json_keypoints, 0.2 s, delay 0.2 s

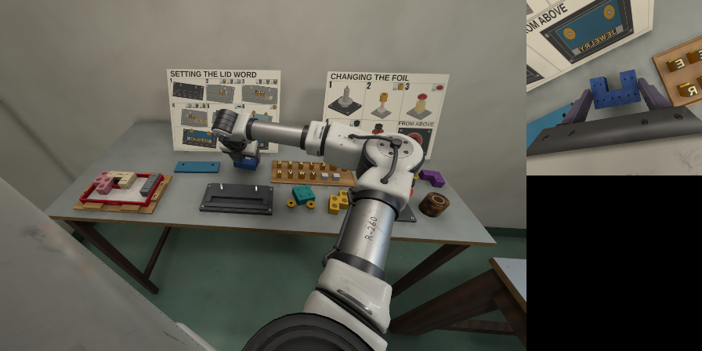R 703 377 47, 49 13 -86, 26 -96 0, 81. Base. Camera 242 41 509, 62 36 -70, 50 -87 0
{"arm": {"points": [644.9, 361.3, 150.4, 690.1, 425.9, 46.8, 716.8, 328.3, 46.9]}, "base": [0.0, 0.0, 0.000]}

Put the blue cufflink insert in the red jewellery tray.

{"arm": {"points": [614.4, 386.6, 219.3, 658.8, 450.6, 115.8, 686.5, 357.0, 115.8]}, "base": [0.1, -0.1, 0.000]}
